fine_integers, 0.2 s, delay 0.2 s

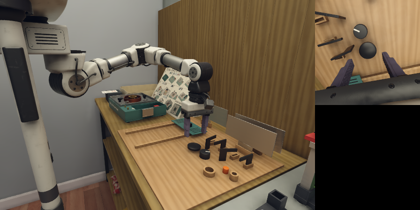R 601 -291 934, 0 0 -100, -98 21 0, 66. Base. Camera 139 -685 1217, 56 78 -29, 81 -58 1
60141,-29072,93357,19686,-24429,-39,6611,0,0,0

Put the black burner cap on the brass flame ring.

60065,-29006,92857,19633,-24364,-2,6612,-15,23,2
